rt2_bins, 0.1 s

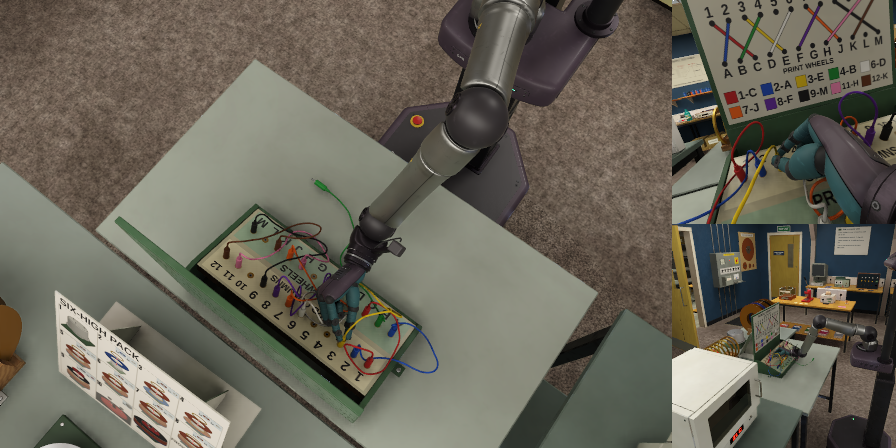R 750 102 939, 67 59 -45, 75 -51 43, 0, tips 20 40 125, 17 56 127, 6 44 65, -10 41 58, -22 41 53. Base. Camera 910 214 2192, -25 -20 -95, -60 80 -1

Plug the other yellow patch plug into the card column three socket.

0 128 128 129 129 128 128 255 128 128 128 128 128 128 128 128 128 128 128 128 128 128 128 128 128 128
